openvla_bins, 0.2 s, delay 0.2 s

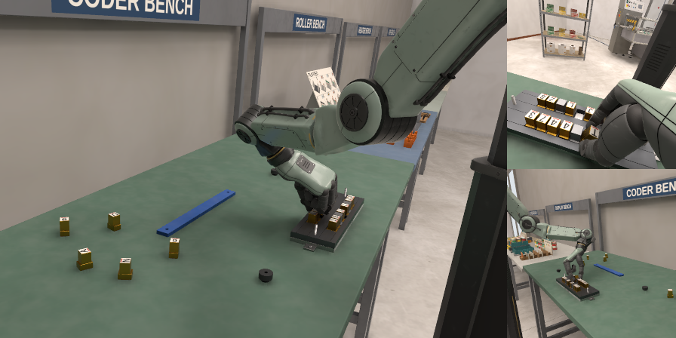R 155 90 1127, 15 77 62, 89 17 -43, 9, tips 19 35 149, 21 73 151, 8 53 82, -14 49 73. Base. Camera 1323, 9 -95 -31

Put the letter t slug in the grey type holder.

128 128 128 129 127 127 29 129 125 128 127 130 128 128 128 128 128 128 128 128 128 128
